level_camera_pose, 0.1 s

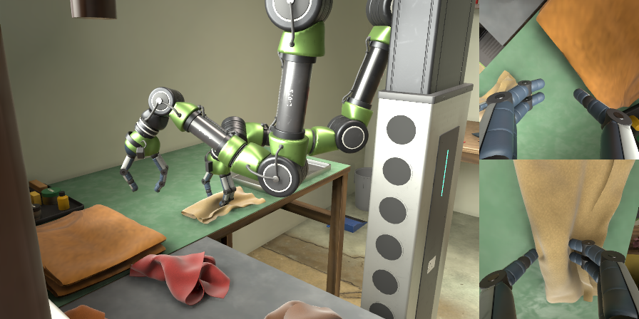R -71 513 1216, 0 100 0, 73 -1 -68, 46, tips 0 -40 145, 12 23 146, -12 23 147. L -256 403 1051, 1 100 1, -100 1 -6, 44, tips 0 31 145, 12 -30 147, -12 -30 146. Base. Camera 534, 0 30 95, 100 1 0
R482628554500600500573499432046t500500500i500500500m500500500 L436601513501600501400501494044t500500500i500500500m500500500 B500500500

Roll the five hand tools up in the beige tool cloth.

R482629554501600500573499432031t500513498i500489497m500490497
